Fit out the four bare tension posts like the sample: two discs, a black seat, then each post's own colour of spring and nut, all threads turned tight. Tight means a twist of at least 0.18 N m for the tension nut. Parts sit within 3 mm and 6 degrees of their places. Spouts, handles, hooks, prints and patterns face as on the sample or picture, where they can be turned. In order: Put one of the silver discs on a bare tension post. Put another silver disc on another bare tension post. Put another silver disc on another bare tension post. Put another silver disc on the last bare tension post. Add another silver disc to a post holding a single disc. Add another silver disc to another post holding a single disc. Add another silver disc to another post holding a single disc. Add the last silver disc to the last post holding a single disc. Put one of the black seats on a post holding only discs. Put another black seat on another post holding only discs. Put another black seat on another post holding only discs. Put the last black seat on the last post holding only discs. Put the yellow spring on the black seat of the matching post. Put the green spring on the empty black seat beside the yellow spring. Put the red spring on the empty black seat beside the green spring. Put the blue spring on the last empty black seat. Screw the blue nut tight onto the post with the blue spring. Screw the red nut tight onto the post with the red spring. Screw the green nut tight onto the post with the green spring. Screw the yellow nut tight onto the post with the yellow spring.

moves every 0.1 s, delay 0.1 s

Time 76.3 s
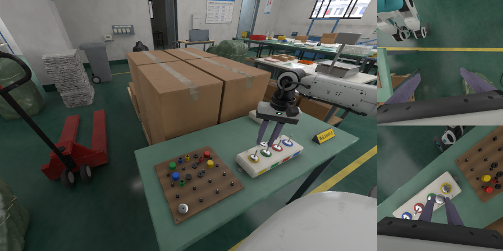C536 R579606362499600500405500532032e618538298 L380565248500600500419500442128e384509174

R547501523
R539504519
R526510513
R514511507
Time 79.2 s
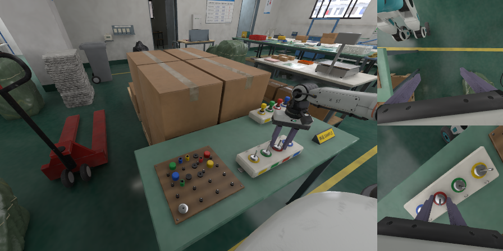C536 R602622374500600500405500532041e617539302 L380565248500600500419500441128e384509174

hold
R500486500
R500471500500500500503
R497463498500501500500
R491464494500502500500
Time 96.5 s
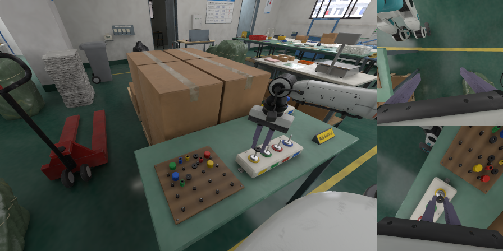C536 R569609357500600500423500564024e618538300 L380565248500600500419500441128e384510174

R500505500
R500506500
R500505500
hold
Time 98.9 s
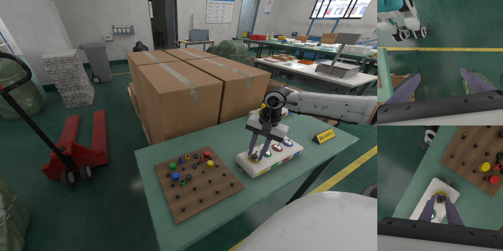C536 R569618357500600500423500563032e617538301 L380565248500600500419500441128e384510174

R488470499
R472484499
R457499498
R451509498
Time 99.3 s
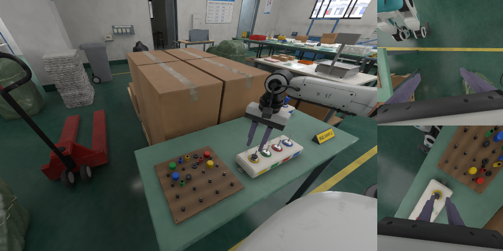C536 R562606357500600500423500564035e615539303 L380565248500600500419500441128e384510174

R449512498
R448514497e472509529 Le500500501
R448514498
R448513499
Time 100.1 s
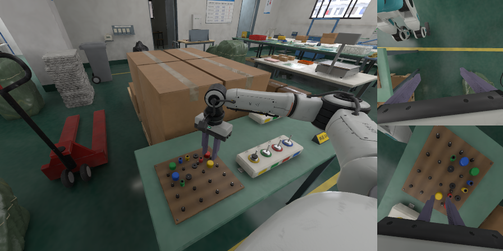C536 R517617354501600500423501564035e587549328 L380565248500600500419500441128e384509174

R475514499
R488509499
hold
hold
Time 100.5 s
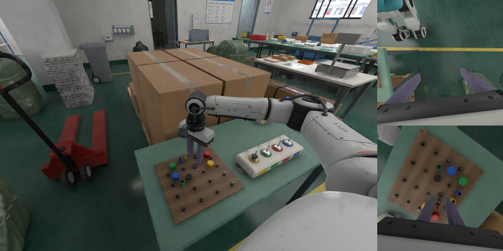C536 R505623353501600500423501564035e576552332 L380565248500600500419500442128e384509174

hold
hold
R500514500
R500527500
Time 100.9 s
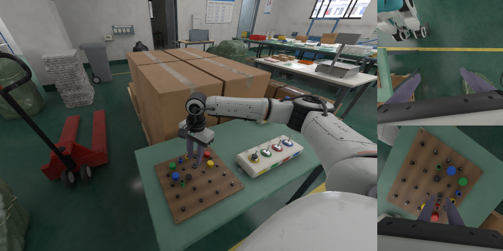C536 R505623353500600500423500564035e577552332 L380565248500600500419500441128e384510174

R501524500
R501513501
R500505500
hold
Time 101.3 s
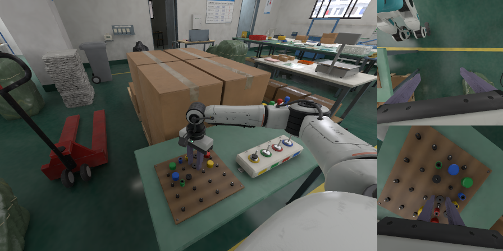C536 R505632353500600500423500564035e576555331 L380565248500600500419500441128e384510174

hold
hold
R500500500500500500485
hold
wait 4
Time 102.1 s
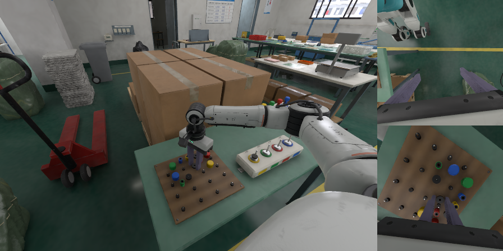C536 R505632353500600500423500564023e576555331 L380565248500600500419500441128e384509174

R500493500500500500495
R500479500
R506468501
R515466502
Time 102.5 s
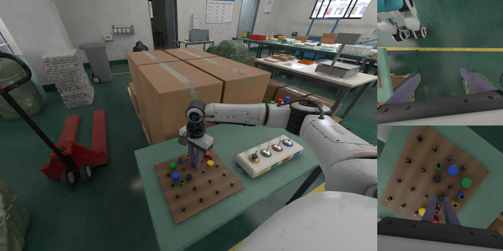C536 R505628353500600500423500563023e577554331 L380565248500600500419500441128e384509174

R527472504
R541480506
R551486507
R553488507
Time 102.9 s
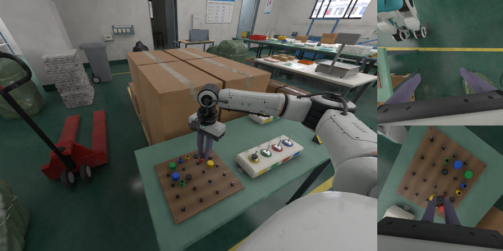C536 R517616355500600500423500564022e587549328 L380565248500600500419500442128e384510174

R553487507
R553487507
R552487507
R552488507
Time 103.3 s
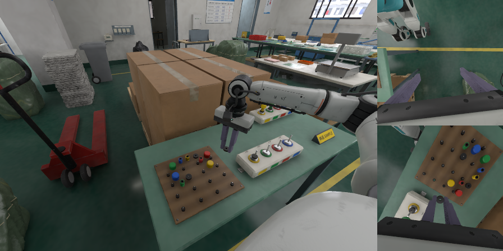C536 R540610358500600500423500563022e603544317 L380565248500600500419500441128e384510174

R553491508
R554495508
R554498508
R554500507
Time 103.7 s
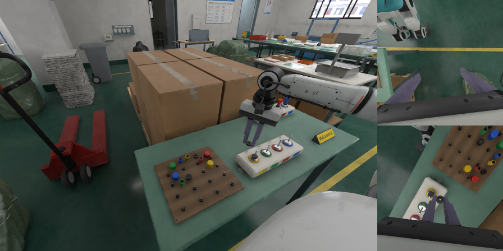C536 R564606362500600500423500563022e614540306 L380565248500600500419500441128e384510174

R546504506e512498483
R532510505
R518510503
hold
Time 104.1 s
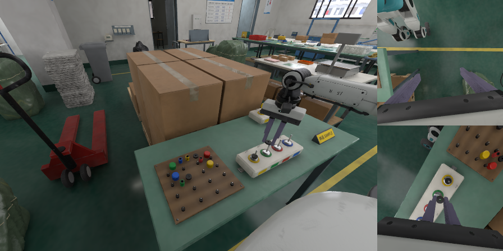C536 R583608365500600500423500563022e618538299 L380565248500600500419500441128e384510174

R501501500
hold
hold
R499501500
R499503500
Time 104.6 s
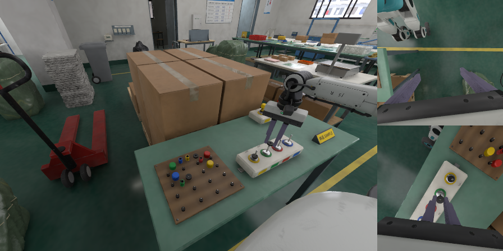C536 R585609365500600500423500563022e619538298 L380565248500600500419500441128e384509174

R500505500
R500506500
R500505500
hold
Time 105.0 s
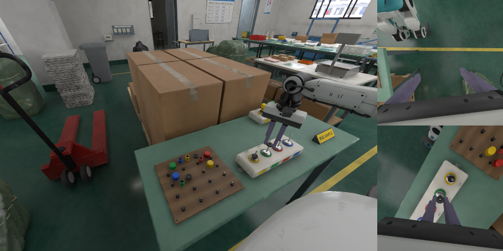C536 R585611365500600500423500563022e619538298 L380565248500600500419500441128e384509174

hold
R500507500
R500515500
R500518500
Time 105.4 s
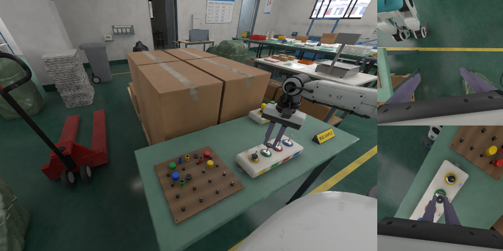C536 R585613365500600500423500564022e619538298 L380565248500600500419500441128e384509174

R500516500
R500511500
R500505500500500500510
R500502500
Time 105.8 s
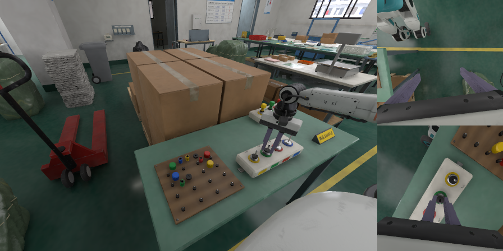C536 R585619365500600500423500563022e618538299 L380565248500600500419500441128e384509174

hold
hold
hold
hold
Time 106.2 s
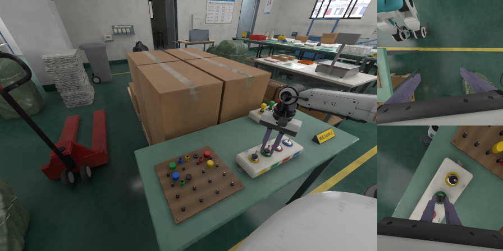C536 R585620365500600500423500563032e618538299 L380565248500600500419500441128e384509174

hold
hold
R500486500
R499471500
R494466498
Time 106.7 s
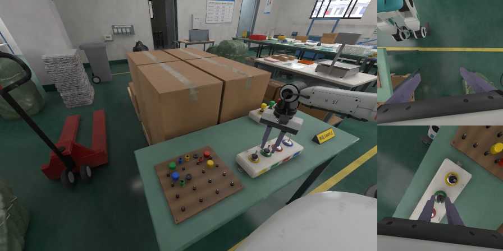C536 R585616365500600500423500564032e618538299 L380565248500600500419500441128e384509174

R487470496
R472482492500500500500
R457495487
R449501485
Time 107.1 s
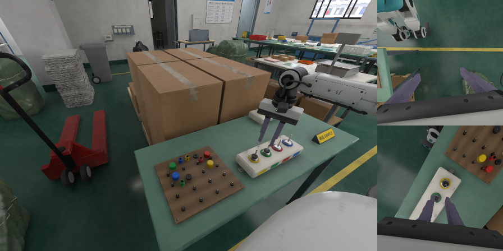C536 R576605362500600500423500564032e618538299 L380565248500600500419500441128e384509174

R448503484
R448506484
R449509485
R449511485
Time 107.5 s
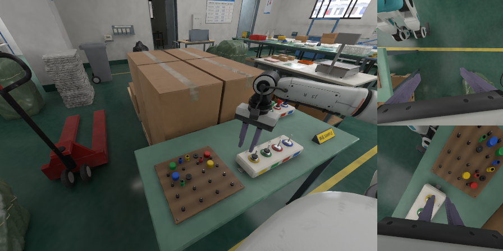C536 R553607355501600500423500564032e613540307 L380565248500600500419500441128e384509174

R449512485e477507526
R449513485
R449512485
R450513484
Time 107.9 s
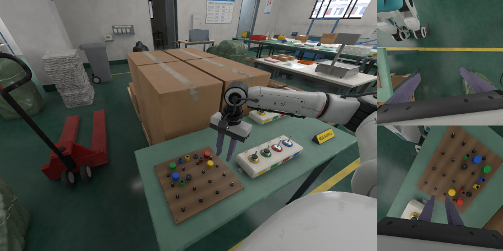C536 R530613348501600500423501564032e601544318 L380566248500600500419500442128e384510174

R449512485
R449512485
R452513485e461509518
R463514488
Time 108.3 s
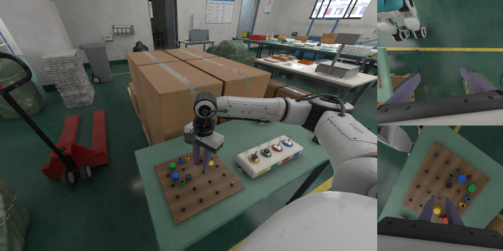C536 R508619341501600500423501564032e584550329 L380566248500600500419500441128e384510174

R474512493
R488508497
R497503499
hold
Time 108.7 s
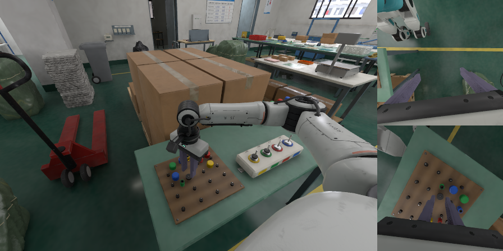C536 R499623338501600500423501564032e573553333 L380565248500600500419500441128e384509174

hold
hold
hold
R500511500
R500521500
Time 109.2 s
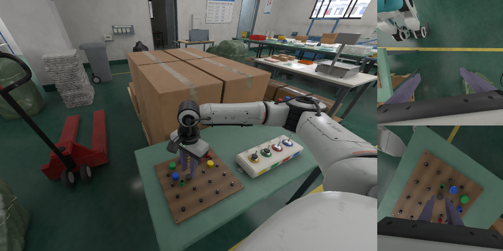C536 R499623338500600500423500564032e574553333 L380565248500600500419500442128e384509174

R500519500
R500511500
R500505500
hold
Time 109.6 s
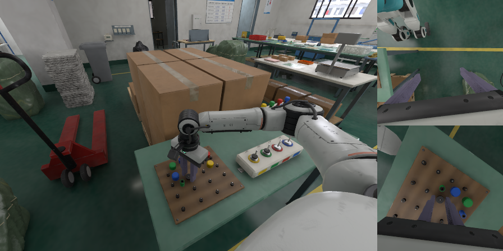C536 R499630338500600500423500564032e573556332 L380565248500600500419500441128e384509174

hold
hold
R500500500500500500487
hold
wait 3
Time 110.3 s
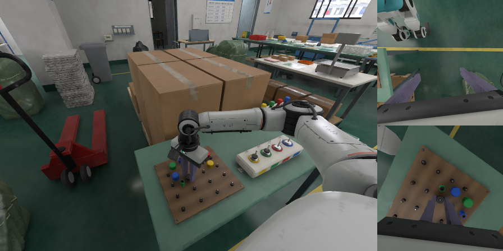C536 R499630338500600500423500564022e573556332 L380565248500600500419500441128e384510174

R500500500500500500495
R500493500
R500481500
R505473502
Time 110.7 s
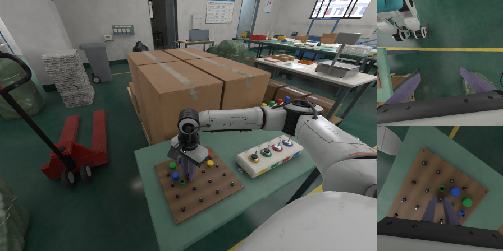C536 R499628338500600500423500564022e573555332 L380565248500600500419500441128e384510174

R514472505
R527476508
R539483512
R545489515
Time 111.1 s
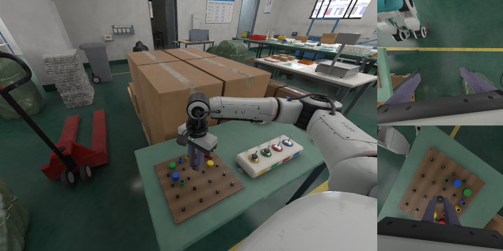C536 R507617341500600500423500564022e580551331 L380565248500600500419500442128e384510174

R547490516
R547490515
R547490515
R547490516
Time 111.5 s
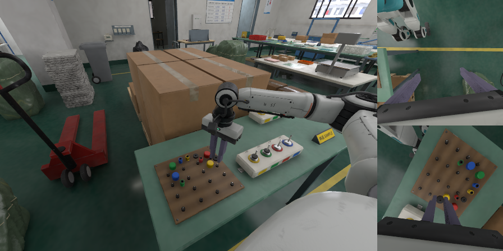C536 R528612348500600500423500563022e597546322 L380565248500600500419500441128e384510174

R547490516
R547490516
R547490516
R547492516
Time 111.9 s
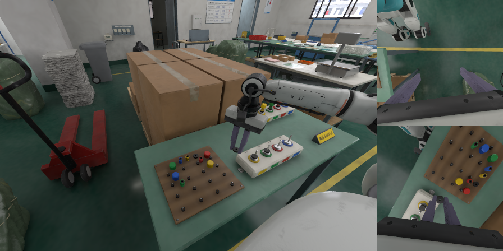C536 R549608355500600500423500563022e608542312 L380565248500600500419500441128e384510174

R548496516
R548499516
R548500516
R548500516
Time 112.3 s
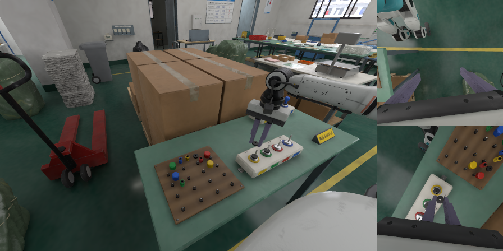C536 R570606363500600499423500564022e615539304 L380565248500600500419500441128e384510174

R548500516e507500492
R548500516e504502494
R547500516
R540504513
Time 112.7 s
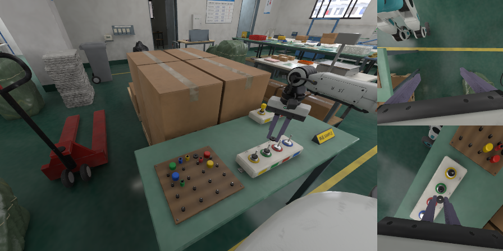C536 R592606370500600499423500564022e618539300 L380565248500600500419500442128e384510174

R526509509
R514510505
R505505502
hold
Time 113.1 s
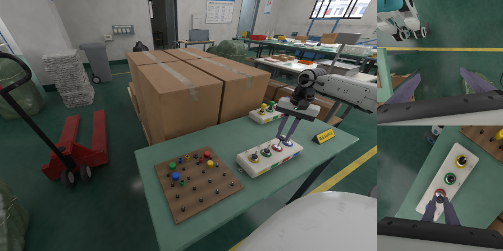C536 R602609374500600500423500564022e617539300 L380565248500600500419500441128e384510174

hold
R500500500
R500501500
R500503500
R500505500
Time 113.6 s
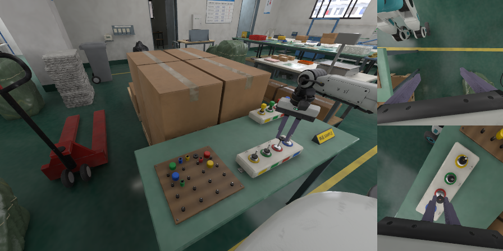C536 R602609374500600500423500564022e617539300 L380565248500600500419500441128e384510174

R500506500
R500505500
hold
hold
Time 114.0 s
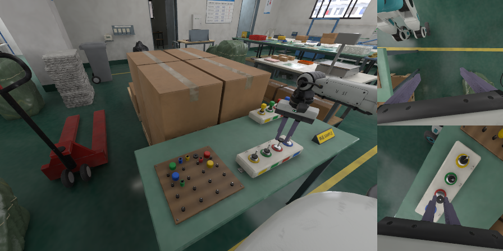C536 R602612374500600500423500564022e617539300 L380565248500600500419500441128e384510174

R499507500
R499515500
R500517501
R500516500
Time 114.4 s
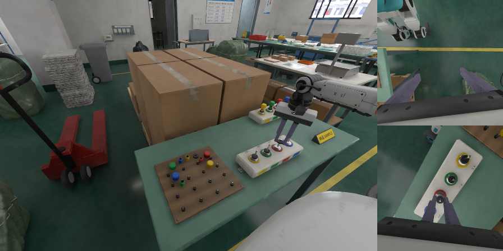C536 R602615374500600500423500564022e617539301 L380565248500600500419500441128e384510174

R500511500
R500506500500500500510
hold
hold
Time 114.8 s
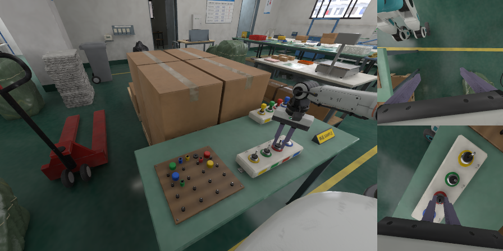C536 R602620374500600500423500564022e617539301 L380565248500600500419500441128e384510174

hold
hold
hold
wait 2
R500487500
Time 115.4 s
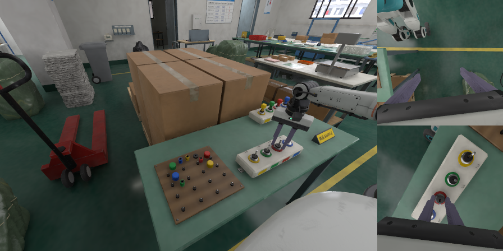C536 R602620374500600500423500564032e617539301 L380565248500600500419500441128e384510174

R499474500500501500500
R496467499500504500500
R490468499500507500500
R475481499500510500500
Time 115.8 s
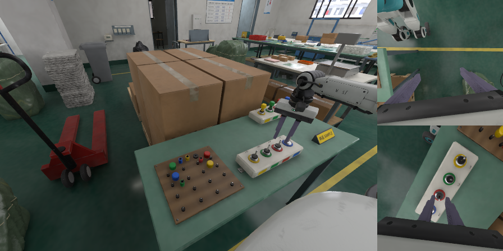C536 R600609373500600500426500567032e617538300 L380565248500600500419500441128e384510174

R460494498500513500500
R452501498500514500500
R449503498500514500500
R449506497499514501500
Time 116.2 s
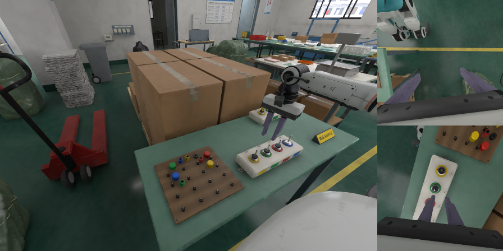C536 R583606373501600501440500580032e615539303 L380565248500600500419500441128e384510174

R449508497499514501500
R449509497500514501500
R450510498500514500500
R450510498500515500500
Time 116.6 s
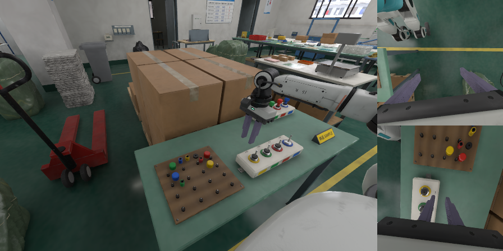C536 R560609371500600500458500591032e609542312 L380565248500600500419500441128e384510174

R449510498500515501500e477504522
R450510497500514501500e474505521
R450510498501514500500e471508521
R451511497500514500500
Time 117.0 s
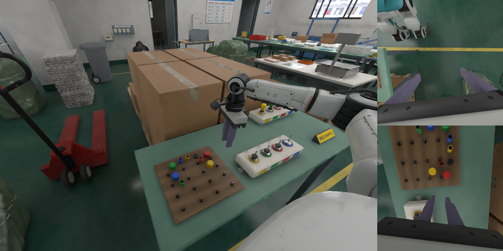C536 R538614370500600500479500598032e598545321 L380565248500600500419500441128e384509174

R450510498500514501500
R450510498500514501500
R452511497500514500500
R464512498501514500500
